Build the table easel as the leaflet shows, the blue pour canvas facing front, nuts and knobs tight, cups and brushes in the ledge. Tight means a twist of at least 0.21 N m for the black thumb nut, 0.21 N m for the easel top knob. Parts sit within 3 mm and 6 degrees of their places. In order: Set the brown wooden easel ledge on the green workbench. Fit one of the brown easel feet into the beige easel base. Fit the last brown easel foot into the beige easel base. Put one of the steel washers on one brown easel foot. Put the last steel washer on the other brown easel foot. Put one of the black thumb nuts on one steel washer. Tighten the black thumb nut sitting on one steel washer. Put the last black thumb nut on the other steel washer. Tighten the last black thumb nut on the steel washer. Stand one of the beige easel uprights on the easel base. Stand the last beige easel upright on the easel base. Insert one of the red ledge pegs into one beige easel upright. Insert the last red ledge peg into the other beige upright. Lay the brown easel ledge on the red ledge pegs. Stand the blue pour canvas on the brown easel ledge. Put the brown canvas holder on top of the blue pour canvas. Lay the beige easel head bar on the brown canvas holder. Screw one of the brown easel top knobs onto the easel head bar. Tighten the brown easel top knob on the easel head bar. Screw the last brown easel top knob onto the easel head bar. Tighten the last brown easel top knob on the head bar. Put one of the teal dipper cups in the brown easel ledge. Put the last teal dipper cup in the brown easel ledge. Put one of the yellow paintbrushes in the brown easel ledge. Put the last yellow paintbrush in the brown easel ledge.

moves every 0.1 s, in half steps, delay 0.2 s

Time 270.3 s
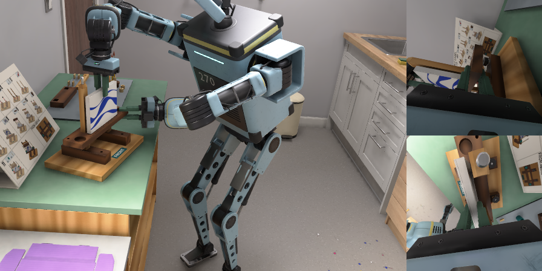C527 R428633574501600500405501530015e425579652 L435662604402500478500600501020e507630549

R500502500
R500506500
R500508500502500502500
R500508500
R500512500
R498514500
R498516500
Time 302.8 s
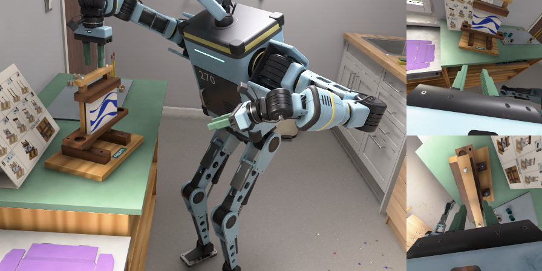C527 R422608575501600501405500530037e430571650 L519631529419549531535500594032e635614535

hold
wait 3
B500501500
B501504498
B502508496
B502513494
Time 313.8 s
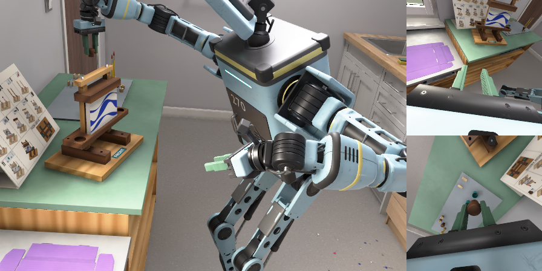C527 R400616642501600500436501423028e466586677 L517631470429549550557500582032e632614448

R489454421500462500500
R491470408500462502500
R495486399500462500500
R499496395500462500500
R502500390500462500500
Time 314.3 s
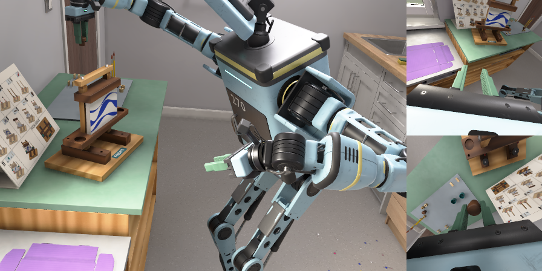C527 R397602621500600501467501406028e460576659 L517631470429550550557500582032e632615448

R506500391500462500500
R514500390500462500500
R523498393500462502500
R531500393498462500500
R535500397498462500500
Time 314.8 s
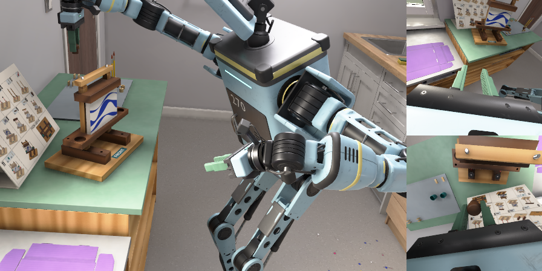C527 R400602592501600501503501400028e457574639 L517631470429550550557500582032e632615448

R539500396500462500500
R544500399500462500500
R541502408500466500500e511492445
R534506423500470500500
R521514454500482500500
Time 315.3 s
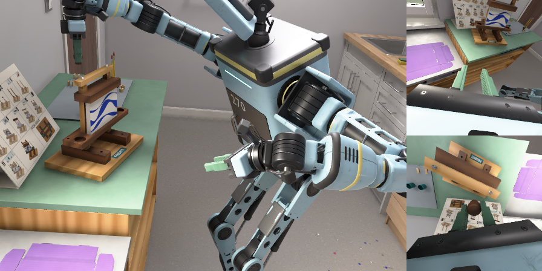C527 R411602565500600501537501407028e457574622 L517631470429550550557500582032e632615448

R507524483
R500518498
hold
hold
hold
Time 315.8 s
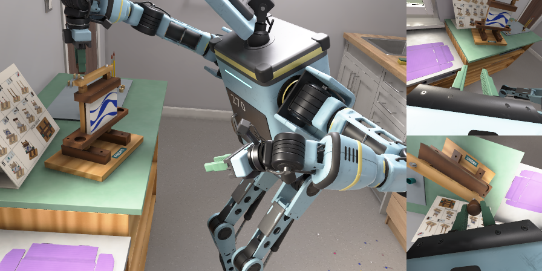C527 R415606556500600501547501412028e458574616 L517631471429550550557500582032e632614448

hold
R500504502
R500508502498500500500
R502510502
R502510502
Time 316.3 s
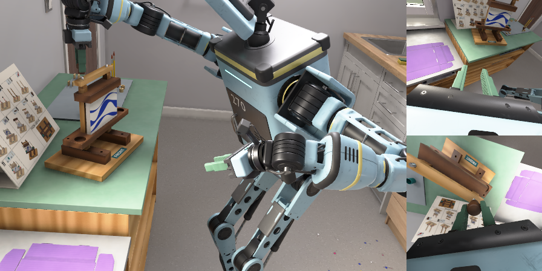C527 R415607556500600501547501412028e458574617 L517631470429549550557500582032e632614448

hold
hold
hold
R500504500
R500508500
R500510500
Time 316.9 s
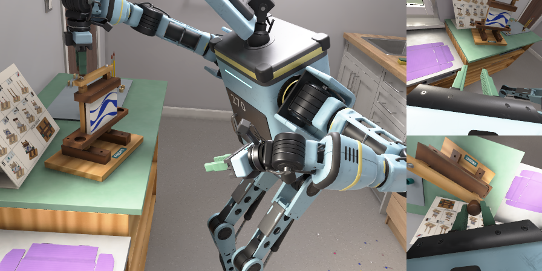C527 R415608557500600500547500412028e457575618 L517631470429549550557500582032e632614448

R500508500
R500508500
R500508500
R500506500
hold
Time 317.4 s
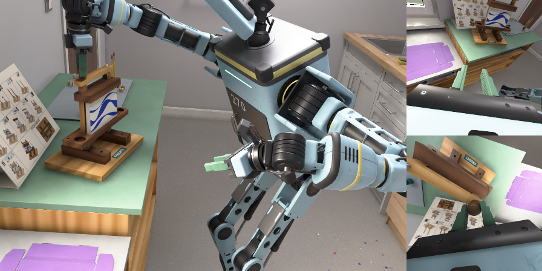C527 R415610557500600500547500412028e457576619 L517631470429549550557500582032e632614448

hold
R498506500500522500500
R498506500500546500500
R498506500498574500500
R498506500498594500500
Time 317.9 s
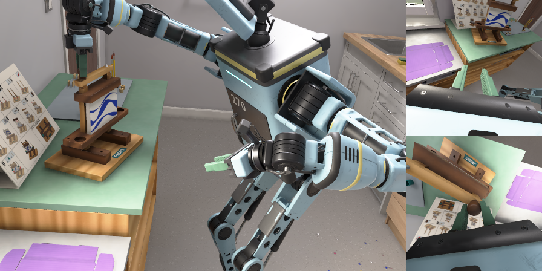C527 R416610557500600500542500409028e457576619 L518631470429549550557500582032e632614448

R500506500498604498500
R500506498498606498500
R498506498500608500500e504492501
R498506498500606500500
R498506500498606500500
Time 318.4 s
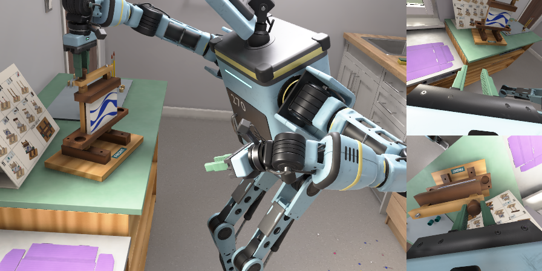C527 R416611557500600500462500408028e457576620 L518631471429549550557500582032e632614448

R498506500498606500500
R498506500498606500500
R498506498500606500500
R500506498500608500500e504490499
R500506498500606500500
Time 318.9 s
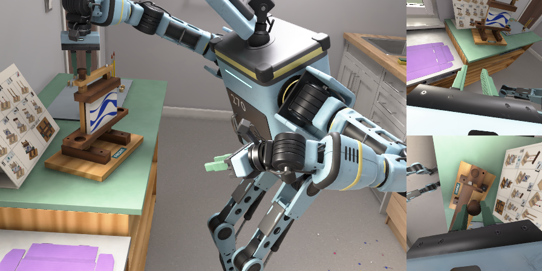C527 R416611557500600500402500480028e457574620 L518631471429549550557500582032e632614448

R498506500498606500500
R498506500498608500500
R498506500500608500500
R500506498500606500500
R500506498500606498500e505488495
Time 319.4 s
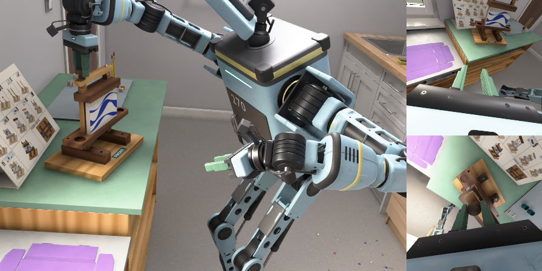C527 R415611557499600500428500570028e458572620 L518631470429549550557500582032e632614448

R498506500500606498500
R498506500498608500500
R500506500498608500500
R498506500498606498500
R498506498500606498500
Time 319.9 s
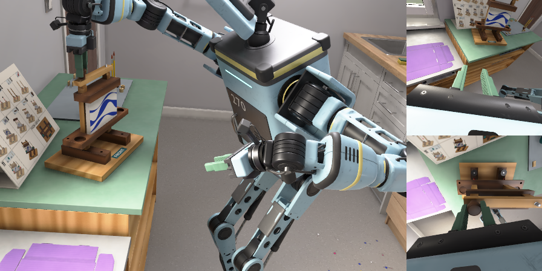C527 R416611557500600500517500599028e460569620 L518631470429549550557500582032e632614448

R498506498500606500500
R500506500500606500500
R500506500498606500500
R498506500498602500500e508484499
R498504500500584500500
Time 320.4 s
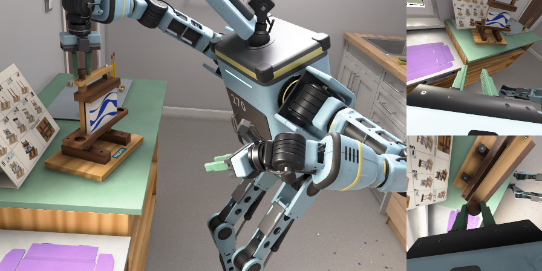C527 R416611557500600501591500541028e461567619 L518631470429549550557500582032e632614448

R498504500500564500500
R498504500500536500500
hold
hold
R500504500500500500514
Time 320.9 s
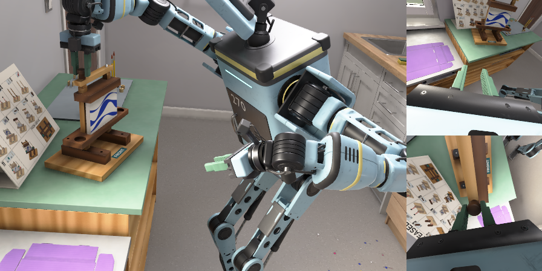C527 R415611557500600500597500477028e462564618 L518631470429549550557500582032e632614448

hold
hold
hold
R500500500500496500500
R500500500500478500500
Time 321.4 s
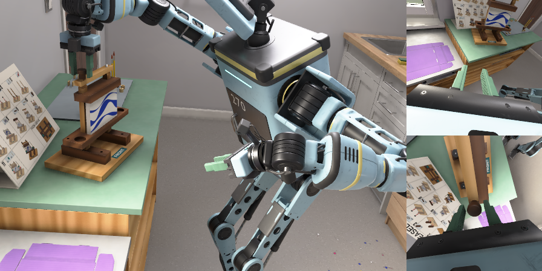C527 R415611557500600500597500476042e462564619 L517631470429549550557500582032e632614448

R500500500500454500500
R500502500500424500500
R500502500500402500500
R500500500500394500500
R500500500502392500500
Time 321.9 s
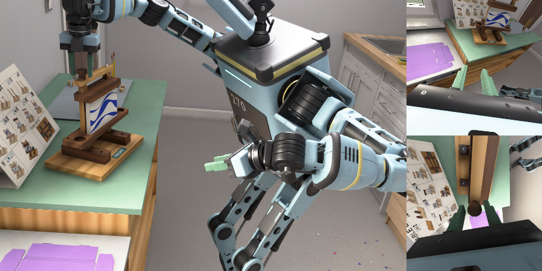C527 R415611557500600500600500509042e461566619 L517631470429549550557500582032e632614448

R500500500502390502500
R500500498500390502500
R500500500500390500500
R500502502500392500500
R498500500500392500500e498504500
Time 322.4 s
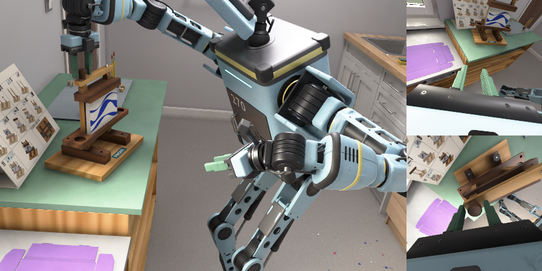C527 R415611557500600500545500589042e460569620 L517631470429549550557500582032e632614448

R500500500500390500500
R500500498500390502500
R500502500500390502500
R500500500502390500500
R500500500502392500500
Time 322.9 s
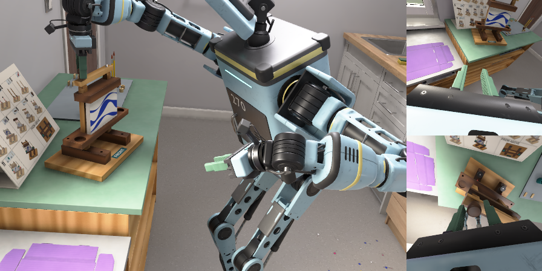C527 R415611557500600500448500586042e459571620 L518631470429549550557500582032e632614448

R500502498500392500500
R500500500500390500500
R500500502500390500500
R500500500500390500500e500502502
R500500500500390500500
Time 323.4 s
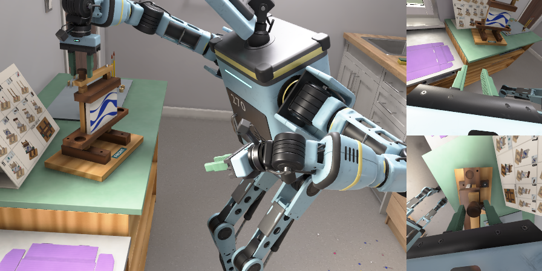C527 R415611557500600500400500501042e457574620 L517631470429549550557500582032e632614448

R500500500502390502500
R500502500502390500500
R500500500500394500500
R500500500500412500500
R500500500500436500500
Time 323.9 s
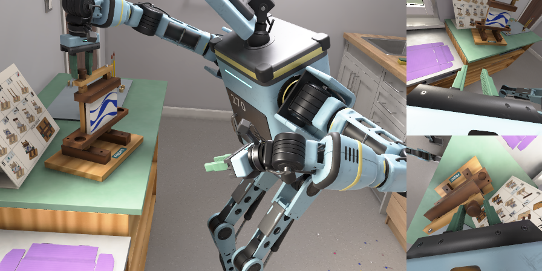C527 R415612557500600500447500415042e457575620 L517631470429549550557500582032e632614448

R500500500500466500500
R500500500
hold
R500500500500500500460
R500500500500500500460
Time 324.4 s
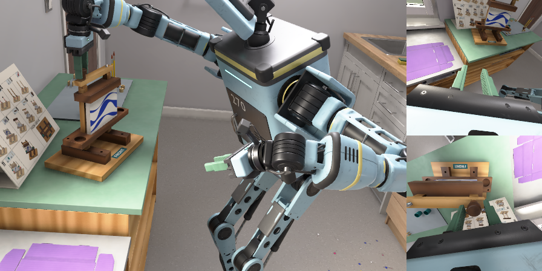C527 R415611557500600499493499400042e456577620 L517631470429549550557500582032e632614448

R500500500500500500463
hold
R500500500500504500500
R500500500500524500500
R500500500500548500500
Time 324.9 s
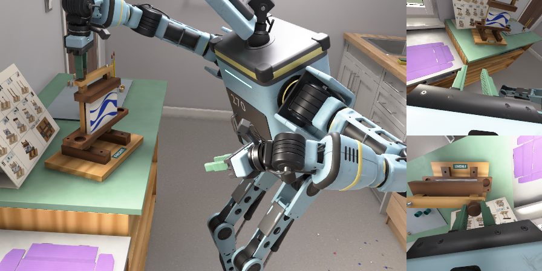C527 R415611557500600499493499400028e456577620 L517631470429549550557500582032e632614448

R500500500500576500500
R500500500500596500500e504488499
R500500500500608500500
R500500500500610500500
R500500500498610500500
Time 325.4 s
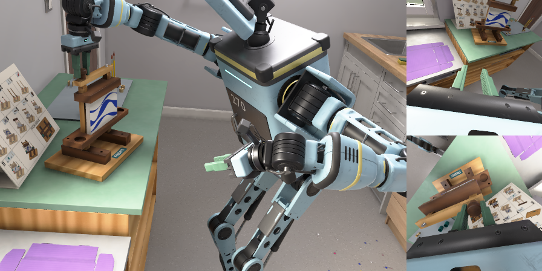C527 R415611557500600500444500417028e457575620 L517631470429549550557500582032e632614448

R500500498498610500500
R500500498498608500500
R500500498498608500500
R500500500500610500500e506486497
R500500500500612500500
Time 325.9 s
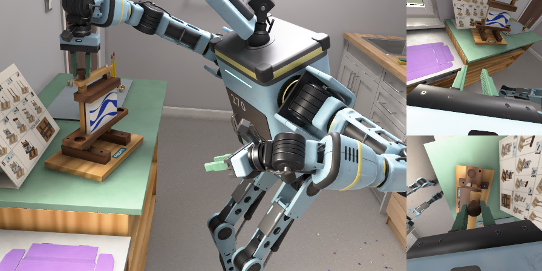C527 R415612557500600500400500504028e457574620 L517631471429549550557500582032e632614448

R500500500500612500500
R500500500498610500500
R500500500498608500500
R500500500498610498500
R500500500498610498500
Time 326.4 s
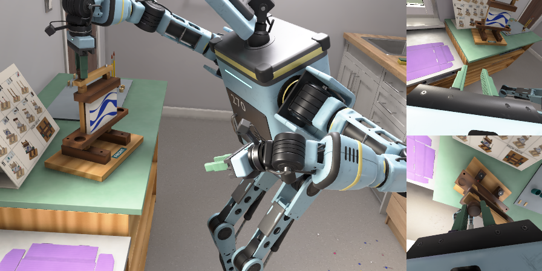C527 R415612557499600500451499587028e459571620 L517631470429549550557500582032e632614448

R500500498498610500500e508484499
R500500498498610500500
R500500500498610500500
R498500500498610500500
R498500500498610500500
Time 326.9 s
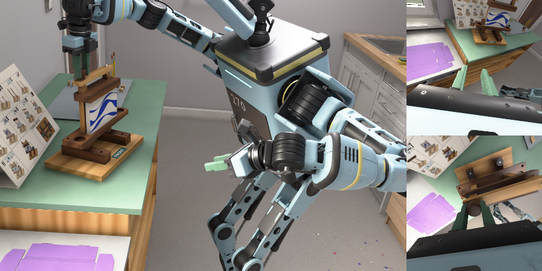C527 R416612557500600501548500588028e460568619 L518631470429549550557500582032e632614448

R498500500498610500500
R500500500498608500500
R500500500500588500500
R500500500500562500500
R500500500500534500500
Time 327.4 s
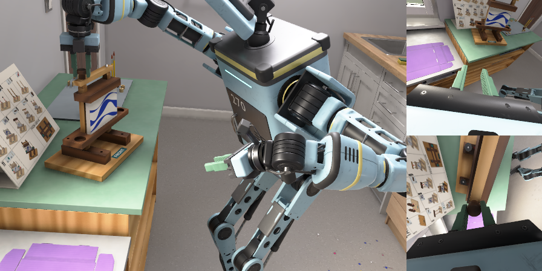C527 R416612557500600500600500505028e461566619 L517631470429549550557500582032e632614448

hold
hold
hold
R500500500500500500514
hold
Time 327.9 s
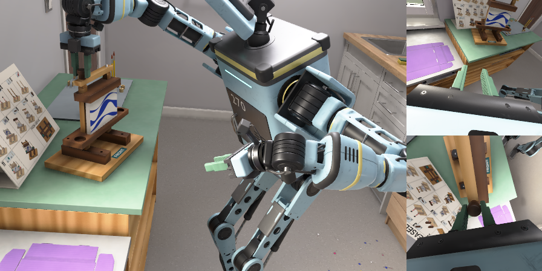C527 R415612557500600500597500476028e462565619 L517631470429549550557500582032e632614448

hold
hold
R500500500500488500500
R500500500500466500500
R500500500500438500500
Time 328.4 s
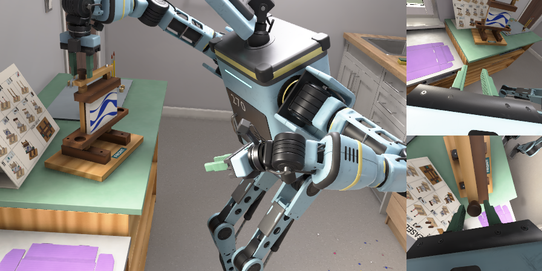C527 R415612557500600500597500476042e462565619 L517631470429549550557500582032e632614448

R498500500500412500500e498504500
R500500500500396500500
R500500500500390502500
R500502500500390502500
R500500500502390500500
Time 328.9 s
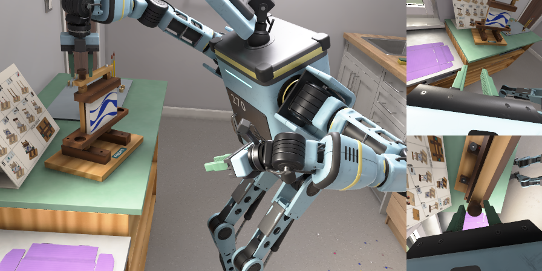C527 R415611557500600500593500537042e461567619 L517631470429549550557500582032e632614448

R500500500502390500500
R500500500500390500500
R500500500500390500500
R500502500500390502500
R500500500500392502500
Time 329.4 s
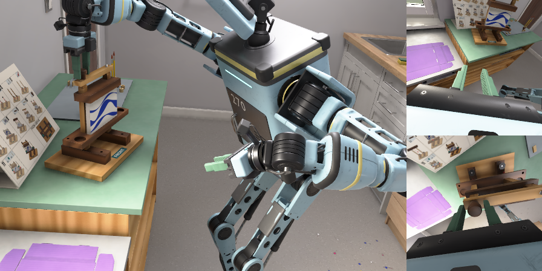C527 R415612557500600500517500599042e459570620 L517631470429549550557500582032e632614448

R500500500500390500500e498502500
R500500500500390500500
R500500498500390500500
R500502500502390500500
R500500500502390500500
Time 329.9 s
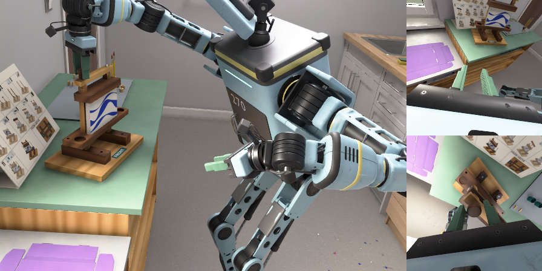C527 R415612557500600500425500566042e458572620 L517631470429549550557500582032e632614448

R500498500500390500500
R500500500500392500500
R500502500500392500500
R500500500500390500500
R500500500500388500500
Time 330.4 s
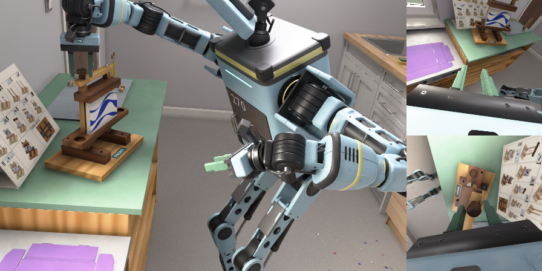C527 R415612557500600500404500471042e457575620 L517631470429549550557500582032e632614448

R500500500500390500500e500500498
R500500500500404500500
R500500500500424502500
R500500500500450500500
R500500500500478500500
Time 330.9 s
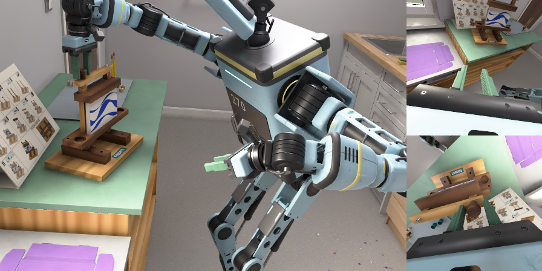C527 R415612557500600499471500404042e457576620 L517631470429550550557500582032e632614448

hold
hold
R500500500502500500460
R500500500502500500460
R500500500500500500460
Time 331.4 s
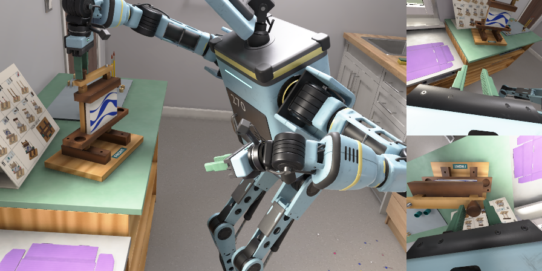C527 R416612557500600499493499400042e456576620 L517631470429549550557500582032e632614448

hold
R500500500500512500500
R500500500500534500500
R500500500500562500500
R500500500498590500500
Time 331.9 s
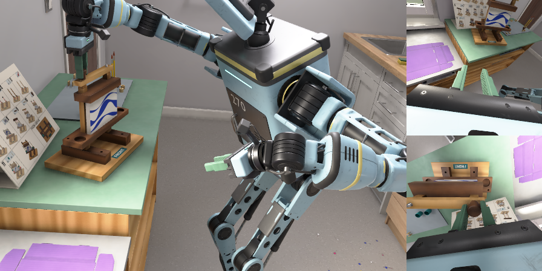C527 R415612557500600500490500401028e456576620 L517631471429549550557500582032e632614448

R500500500498604500500
R500500500498608500500
R500500498498610500500
R498500498498610500500e505490503
R498500498498610500500
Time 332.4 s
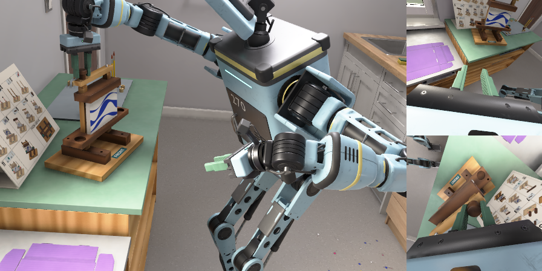C527 R416612557500600500422500438028e457575620 L517631470429549550557500582032e632614448

R500500500500610500500
R500500500500610500500
R500500500500610500500
R500500500500612500500e506486497
R500500500500612500500
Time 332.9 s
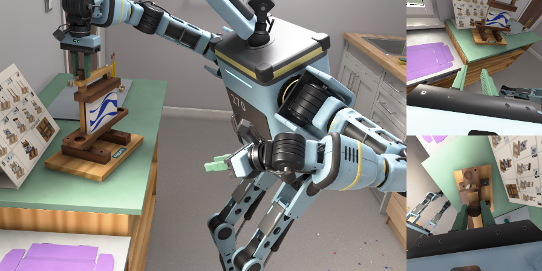C527 R415612557500600500406500534028e457573620 L517631470429549550557500582032e632614448

R500500500500610500500
R500500500500610500500
R500500500498610500500
R500500500498610500500
R500500500498610500500
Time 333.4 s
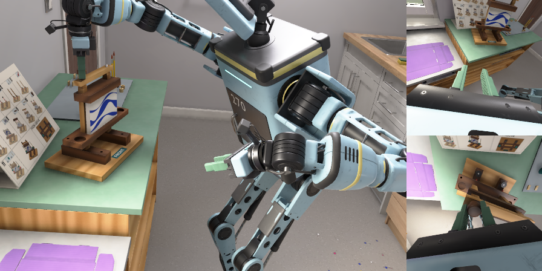C527 R415612557500600501480499598028e459571620 L517631470429549550557500582032e632614448

R500500498498608500500e508484499
R500500498498610500500
R498500498498610500500
R498500500498610500500
R498500500498610500500
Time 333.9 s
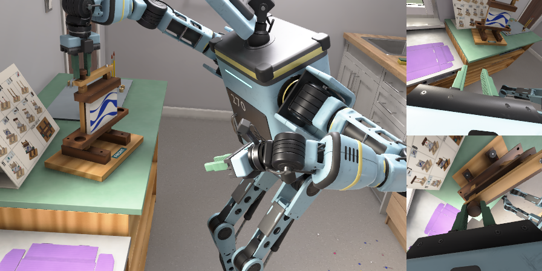C527 R416612557500600501573499569028e460568619 L518631470429549550557500582032e632614448

R500500500498598500500
R500500500500576500500
R500500500500550500500
hold
hold
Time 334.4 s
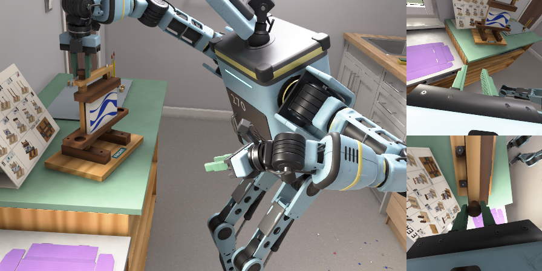C527 R415612557500600500599500485028e461566619 L517631470429549550557500582032e632614448

R500500500500500500500
hold
R500500500500500500514
hold
hold
hold
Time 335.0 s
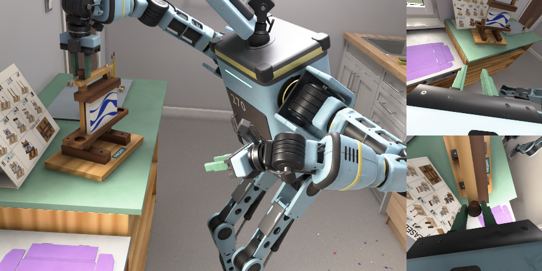C527 R415612557500600500597500476038e461566619 L517631470429549550557500582032e632614448

R500500500500488500500
R500500500500468500500
R500500500500440502500
R500500500500414502500
R500500500502398500500
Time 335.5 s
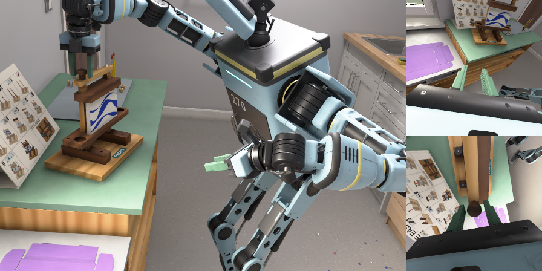C527 R415612557500600500600500492042e461566619 L517631470429549550557500582032e632614448

R498502500502392500500e497506496
R500500500500392500500
R500500500500392500500
R500500500500392500500
R500502500500392500500
